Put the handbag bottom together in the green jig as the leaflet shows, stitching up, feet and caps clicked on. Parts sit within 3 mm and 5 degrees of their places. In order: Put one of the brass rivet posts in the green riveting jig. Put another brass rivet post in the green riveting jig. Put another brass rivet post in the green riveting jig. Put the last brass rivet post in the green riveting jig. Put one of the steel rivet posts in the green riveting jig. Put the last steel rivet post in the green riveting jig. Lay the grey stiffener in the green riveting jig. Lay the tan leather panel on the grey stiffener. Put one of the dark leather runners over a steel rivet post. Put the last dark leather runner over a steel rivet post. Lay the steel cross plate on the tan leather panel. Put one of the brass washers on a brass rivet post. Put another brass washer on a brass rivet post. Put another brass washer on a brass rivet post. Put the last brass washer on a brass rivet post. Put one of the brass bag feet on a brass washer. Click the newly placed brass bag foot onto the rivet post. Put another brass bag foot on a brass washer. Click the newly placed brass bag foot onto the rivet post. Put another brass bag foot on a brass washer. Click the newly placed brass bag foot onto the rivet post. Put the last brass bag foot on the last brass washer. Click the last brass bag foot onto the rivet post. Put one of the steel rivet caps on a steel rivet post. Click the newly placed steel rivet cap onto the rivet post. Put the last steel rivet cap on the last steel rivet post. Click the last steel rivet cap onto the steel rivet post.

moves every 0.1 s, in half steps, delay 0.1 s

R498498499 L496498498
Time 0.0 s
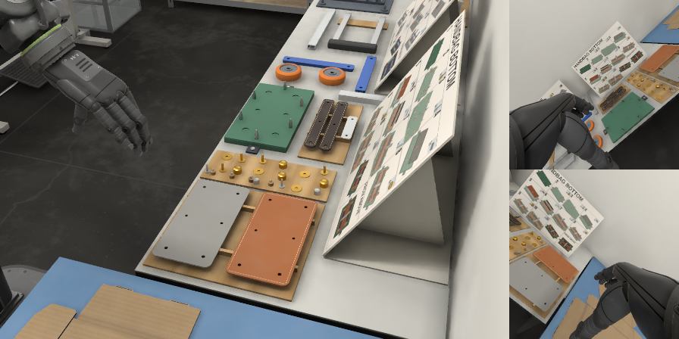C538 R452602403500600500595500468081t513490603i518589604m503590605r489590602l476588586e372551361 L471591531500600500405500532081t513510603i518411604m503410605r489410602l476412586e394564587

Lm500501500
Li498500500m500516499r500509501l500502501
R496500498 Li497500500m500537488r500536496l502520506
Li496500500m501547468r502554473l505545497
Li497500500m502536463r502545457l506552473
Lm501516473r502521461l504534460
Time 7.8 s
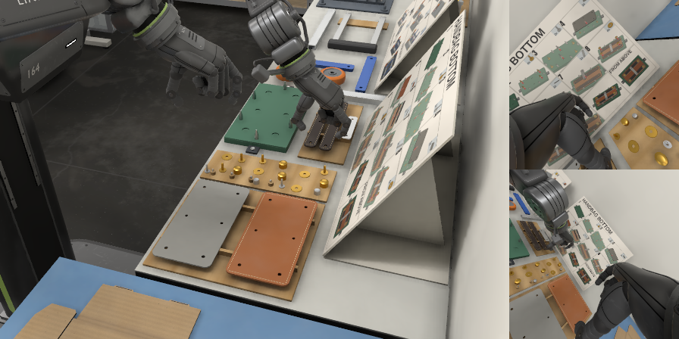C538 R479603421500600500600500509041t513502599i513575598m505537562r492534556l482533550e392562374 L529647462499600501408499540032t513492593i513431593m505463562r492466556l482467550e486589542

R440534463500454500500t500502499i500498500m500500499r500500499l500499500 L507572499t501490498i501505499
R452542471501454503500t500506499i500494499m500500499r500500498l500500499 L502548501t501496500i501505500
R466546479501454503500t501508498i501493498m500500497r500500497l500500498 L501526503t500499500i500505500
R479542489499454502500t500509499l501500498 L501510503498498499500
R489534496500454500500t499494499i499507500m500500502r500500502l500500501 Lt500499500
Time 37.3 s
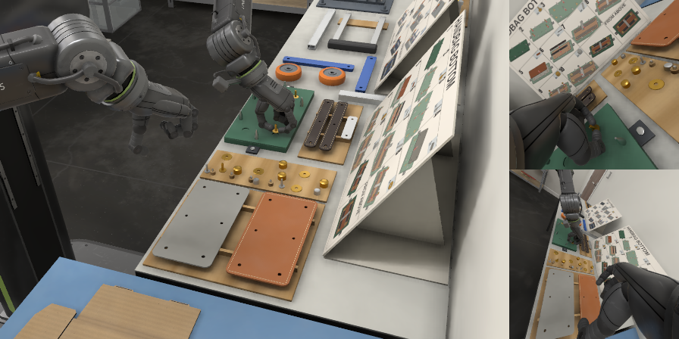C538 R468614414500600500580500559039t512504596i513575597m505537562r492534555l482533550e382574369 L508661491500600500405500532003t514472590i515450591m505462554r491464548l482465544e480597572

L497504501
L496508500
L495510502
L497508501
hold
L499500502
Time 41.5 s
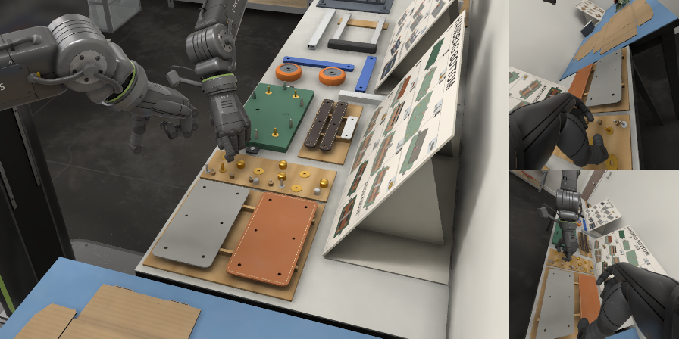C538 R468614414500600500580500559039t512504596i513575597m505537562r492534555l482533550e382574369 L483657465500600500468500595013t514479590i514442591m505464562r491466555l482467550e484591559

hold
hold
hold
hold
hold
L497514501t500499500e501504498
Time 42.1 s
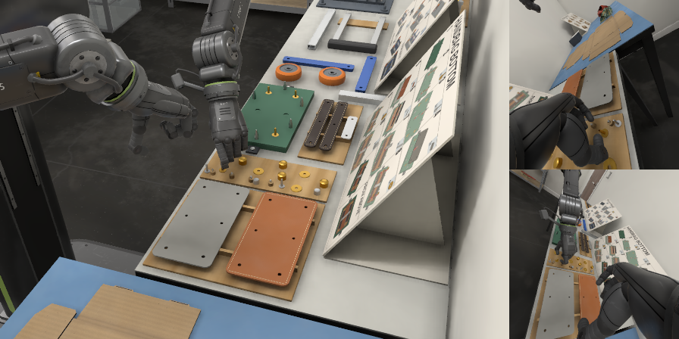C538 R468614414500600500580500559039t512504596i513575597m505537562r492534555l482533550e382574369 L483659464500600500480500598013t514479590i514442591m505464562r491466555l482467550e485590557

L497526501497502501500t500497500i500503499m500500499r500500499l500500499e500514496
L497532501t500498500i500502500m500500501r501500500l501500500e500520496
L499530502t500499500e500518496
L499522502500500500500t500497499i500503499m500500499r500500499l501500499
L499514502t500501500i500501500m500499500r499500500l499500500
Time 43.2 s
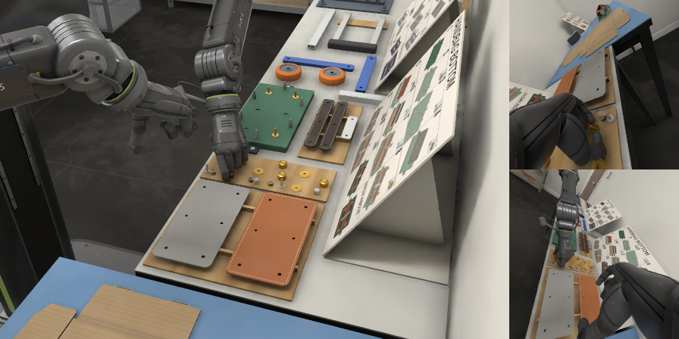C538 R468614414500600500580500559039t512504596i513575597m505537562r492534555l482533550e382574369 L482666464500600500481500598006t514474590i515447590m505464561r492466554l482467549e485594556

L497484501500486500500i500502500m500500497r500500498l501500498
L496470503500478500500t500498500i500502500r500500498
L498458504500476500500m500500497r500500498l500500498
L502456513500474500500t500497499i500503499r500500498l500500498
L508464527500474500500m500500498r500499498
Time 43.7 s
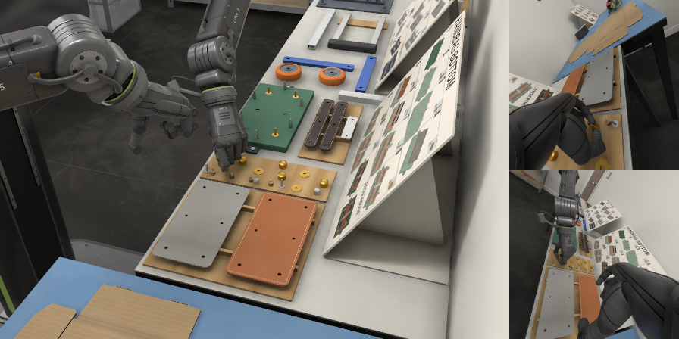C538 R468614414500600500580500559039t512504596i513575597m505537562r492534555l482533550e382574369 L482661464500600500469500595003t515472590i515450591m505464557r492467551l482467546e485594557

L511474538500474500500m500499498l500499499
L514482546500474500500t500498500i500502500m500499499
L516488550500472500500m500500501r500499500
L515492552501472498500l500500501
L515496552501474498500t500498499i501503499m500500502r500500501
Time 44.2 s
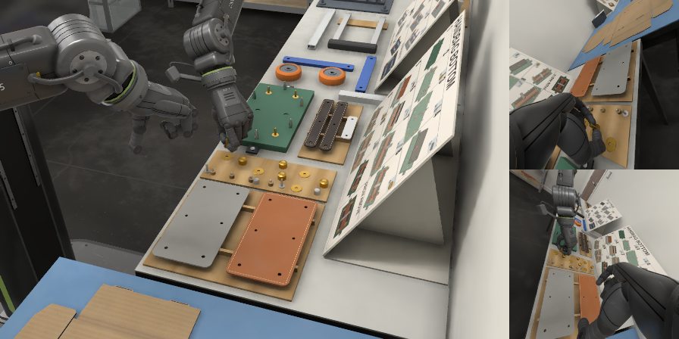C538 R468614414500600500580500559039t512504596i513575597m505537562r492534555l482533550e382574369 L485656472500600499451500587003t515472590i515450591m505463555r492465550l482466545e483593565

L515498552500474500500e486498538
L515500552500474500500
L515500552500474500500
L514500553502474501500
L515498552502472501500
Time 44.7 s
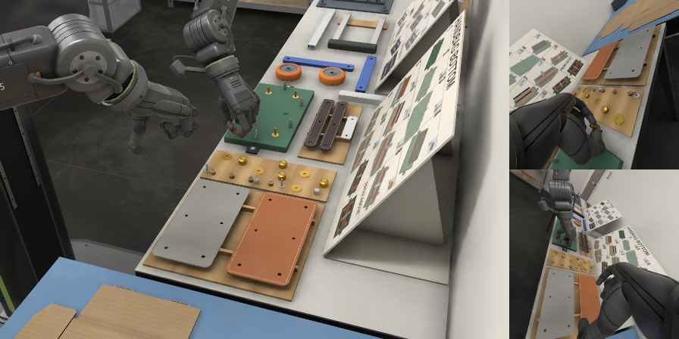C538 R468614414500600500580500559039t512504596i513575597m505537562r492534555l482533550e382574369 L489656484500600499433500574003t515472591i516450591m505463557r492466551l482466546e479593576

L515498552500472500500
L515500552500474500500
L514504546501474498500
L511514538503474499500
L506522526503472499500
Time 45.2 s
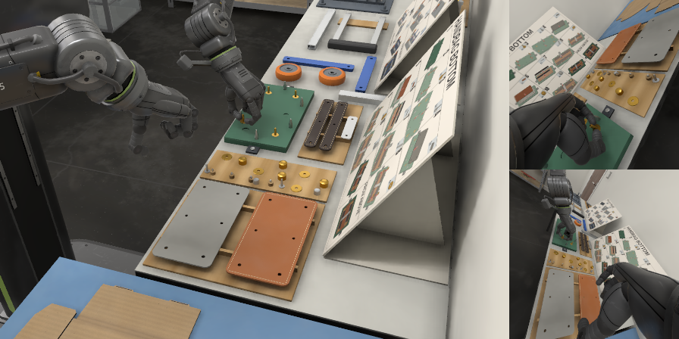C538 R468614415500600500580500559039t512504596i513575597m505537562r492534555l482533550e382574369 L493657494500600500420500560003t515472591i516450591m505463557r492466551l482466546e475595582

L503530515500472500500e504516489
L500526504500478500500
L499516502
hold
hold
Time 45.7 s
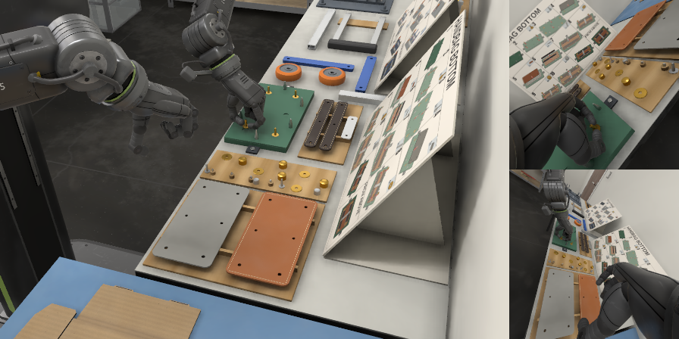C538 R468614414500600500580500559039t512504596i513575597m505537562r492534555l482533550e382574369 L493661496500600500412500548003t515472591i516450591m505463557r492466551l482466546e476597581

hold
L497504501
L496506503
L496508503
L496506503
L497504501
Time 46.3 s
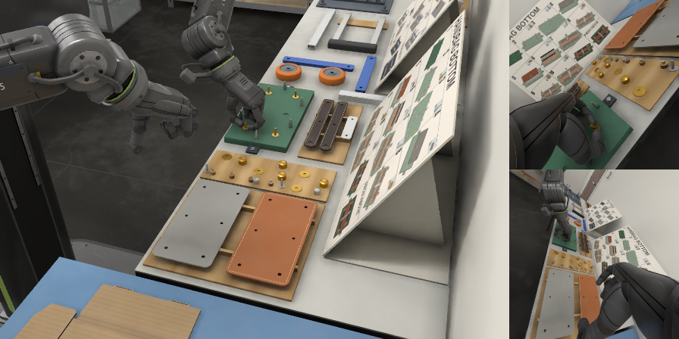C538 R468614414500600500580500559039t512504596i513575597m505537562r492534555l482533550e382574369 L493662496500600500412500548003t515472591i516450591m505463557r492466551l482466546e476598581

hold
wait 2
Lt500498499i500501499
L499500502t500501500i500501500
Li500499500
Lt500502500i500498500
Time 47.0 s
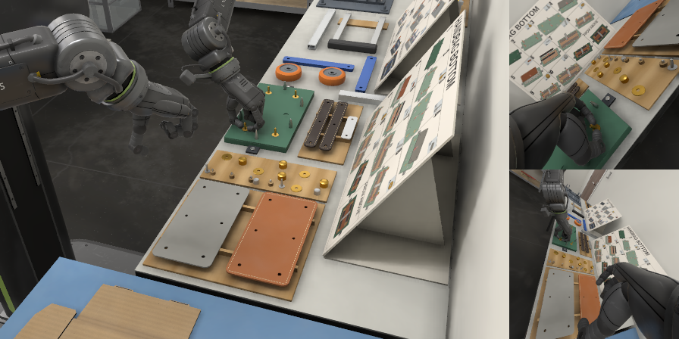C538 R468614414500600500580500559039t512504596i513575597m505537562r492534555l482533550e382574369 L493663496500600500412500548003t515473591i516450591m505463557r492466551l482466546e476598581

Lt500504500i500495500m500500501r500500501l500500501
Lt500506500i499493500m500500503r500500502l500501502
Lm500500504r500501504l500501503
Lm500500504r500501503l501501502
Lr500500502
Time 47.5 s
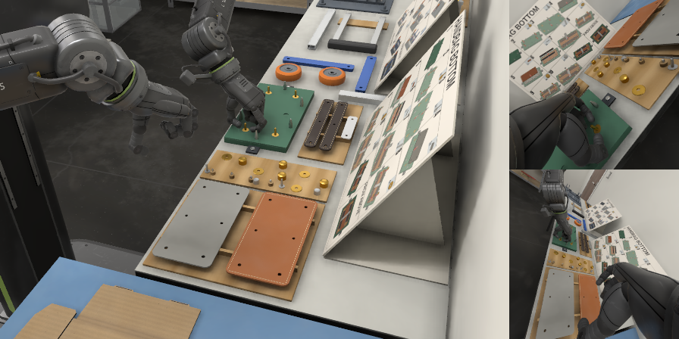C538 R468614414500600500580500559039t512504596i513575597m505537562r492534555l482533550e382574369 L493663496500600500412500548013t515478591i515443591m505463560r492466553l482467548e476598581

Lr500500501l501500501
Lr500500501l500500501
hold
L497492501500492500500l500500501
L497478501500478500500
L501462494500466500500t500498499i500502499e516486475
L506450485500458500500t500495499i500504499m500500498r500500498l500499498e526468453
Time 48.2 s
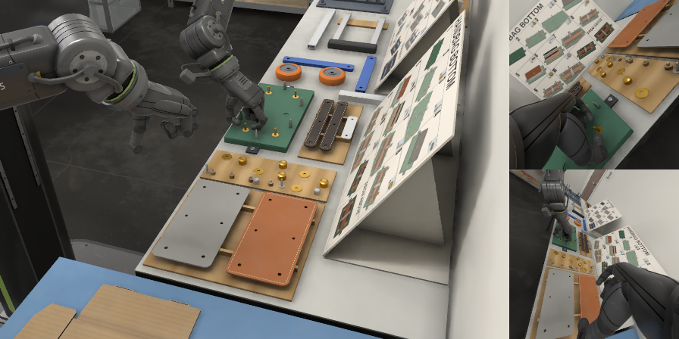C538 R468614415500600500580500559039t512504596i513575597m505537562r492534555l482533550e382574369 L493660496500600500408500539013t515479590i515443591m505463562r492466555l482468550e477597579

L513452464500456500500t500498500i500501500m500500501r500499500l500499500e537452424
Re502498501 L523464437500456500500t500500501r500500501e544432385
L531478414501456498500m500500501l500500501e541424354
L536488404501456498500t500501500e529426345
L537494402501456498500e514442344
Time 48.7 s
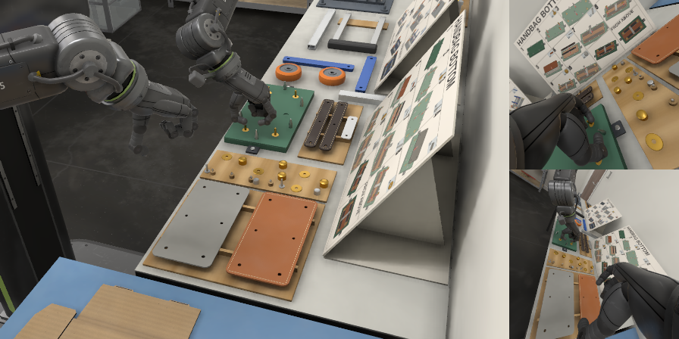C538 R468614414500600500580500559039t512504596i513575597m505537562r492534555l482533550e382574369 L498654482499600500400499507011t515477591i515444591m505463562r492466556l482467550e485584556

L537496402501456498500e501458348
L537498402501456498500e489470353
L537500402499456497500e479484359
L535506407498456499500e471496366
L531516417498456499500e464510373
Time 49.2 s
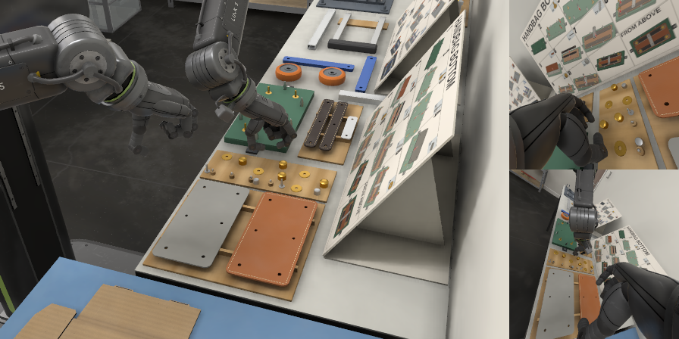C538 R468614414500600500580500559039t512504596i513575597m505537562r492534555l482533550e382574369 L506654463500600501403500478011t515477590i515444591m505463562r492466556l482467550e484578530

L524524435498458499500e463520389
L516528458499458497500e464524407
L507524479499466497500e470514438
L501514494498478499500
hold
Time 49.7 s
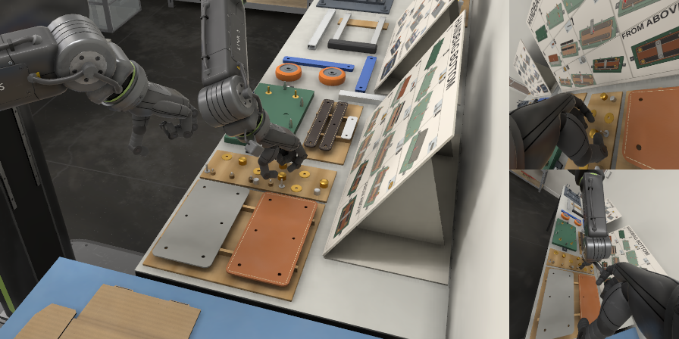C538 R468614414500600500580500559039t512504596i513575597m505537562r492534555l482533550e382574369 L510659452500600500414500449011t515477590i515444591m505463562r492466556l482467550e476581507

hold
hold
hold
L499514502t500497500i500502500
L499526502t500498500i500501500r500500499
L499532502t500496499i500504499m500500498r500500498l501500498e500532496
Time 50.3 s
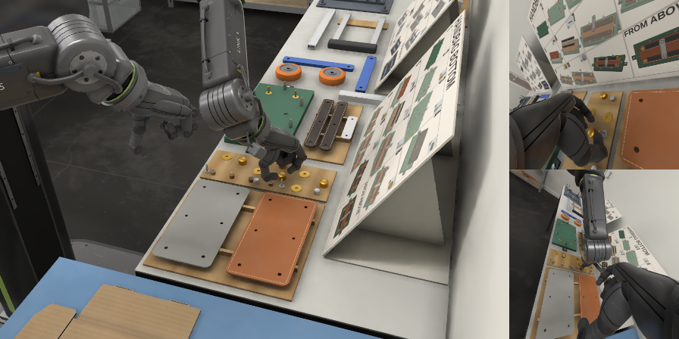C538 R468614414500600500580500559039t512504596i513575597m505537562r492534555l482533550e382574369 L510660452500600500415500448010t515476590i515445591m505463562r492466556l482467550e476583506

L499528502t500501500i499500500m500500501r499500500l501500500e501532498
L496520503t500499499i500502499m500501500r500500499
L499512502t500500501i500501501m500500501r500500501
L499506502t500499500i500501500
Lt500497499i500504499m500500498r500499498l500500498
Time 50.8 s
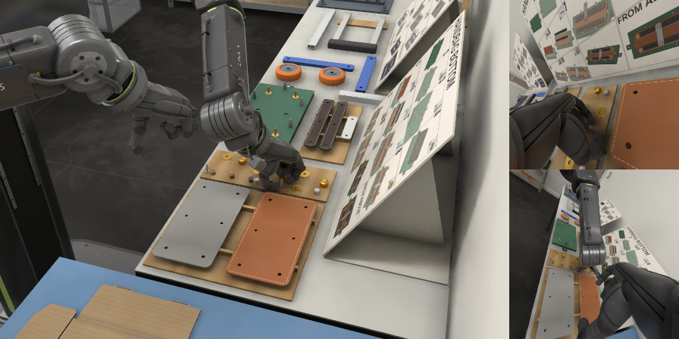C538 R468614414500600500580500559039t512504596i513575597m505537562r492534555l482533550e382574369 L510665452500600500415500448007t515474590i515447591m505464562r492466555l482467550e476587506

Lt500500499i500501500m500500501r500499500l500501500
Lt500498499i500503499m500500499r500500499l500500499
Lt500497499i500502499m500500497r500500498l500500498
Lm500500497
Li500502500m500500497r500500498
Lt500498500i500502500m500500497r500500498l501500498
